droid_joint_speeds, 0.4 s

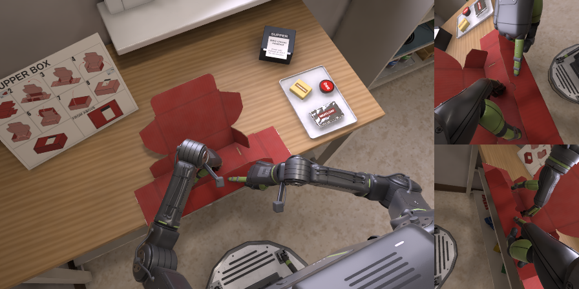R joints 20 35 -50 119 31 -76 15, 351 -89 813, -11 -11 -99, 72 67 -16, 0, tips 29 83 80, 28 143 97, 6 40 64, -10 38 59, -13 28 93. L joints 41 14 -49 82 45 -88 -28, 461 58 817, -10 37 -92, -27 88 38, 92, tips 15 5 124, 20 -105 123, 4 -99 126, -13 -99 121, -28 -99 105. Torso joints 464. Base. Camera 148 166 1885, 34 -17 -92, -42 -91 1

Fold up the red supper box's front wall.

[-0.34, 0.26, -0.01, 0.45, -0.30, 0.26, 0.20, 1.00, 0.000, 0.000, 0.000, 0.000, 0.003, -0.005, 0.000, 0.000, 0.000, 0.000, 0.000, 0.000, 0.000, 0.000, 0.000, 0.00, 0.00, 0.00, 0.00, 0.00, 0.00, 0.00, 0.05, 0.000, 0.000, 0.000, 0.003, 0.013, 0.003, 0.000, 0.000, 0.000, 0.000, 0.000, 0.000, 0.000, 0.000, 0.000, 0.001, 0.000, 0.000, 0.000]
